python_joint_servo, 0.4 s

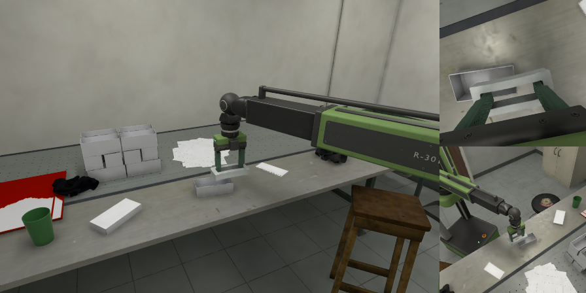R joints 5 204 0 -90 25, 769 -69 85, -1 0 -100, -50 -87 1, 78. Torso joints 540. Camera 228 643 560, 59 -71 -39, -77 -64 0
arm.servo_j([0.093, 0.204, -0.005, -1.578, 0.432])
arm.gripper.move(0.078)
torso.move(0.540)

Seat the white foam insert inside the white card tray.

arm.servo_j([0.032, 0.245, 0.002, -1.572, 0.574])
